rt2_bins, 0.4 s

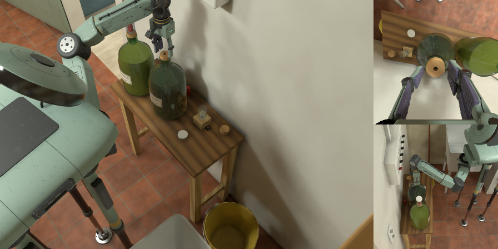R 691 93 375, 0 0 -100, 0 100 0, 51. Base. Camera -79 -656 1365, 44 37 -82, 62 -78 -1

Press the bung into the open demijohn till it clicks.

0 128 128 128 128 128 128 208 128 128 128
